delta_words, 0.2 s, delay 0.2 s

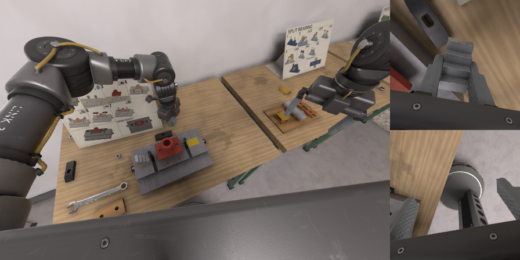R 337 329 255, 0 100 0, 84 0 -55, 110. L -112 553 422, 0 100 0, 45 0 90, 32. Base. Camera 642, 0 83 56, 100 0 0

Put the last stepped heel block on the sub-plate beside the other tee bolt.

R up 1 near 1 L right 55 up 5 near 6 ccw 18 close 32 B500500500
